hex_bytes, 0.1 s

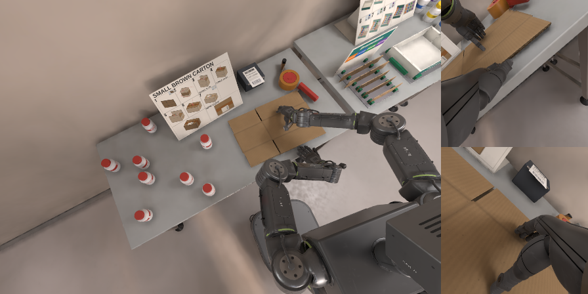R 256 1038 503, -1 100 2, -41 -3 91, 81, tips 13 -10 103, 18 89 104, 3 89 105, -11 90 102, -24 88 86. L 383 1063 267, 10 99 0, 40 -4 -91, 24, tips 46 -87 63, 23 -120 81, 3 -128 86, -15 -121 82, -34 -104 70. Base. Camera 1061, -7 95 32, 100 8 0

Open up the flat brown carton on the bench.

80080080080080080000080080080080080080080780B7F38008008008008008008047E37FF800800800B26800800800800800800800800800800800800800800800800800800
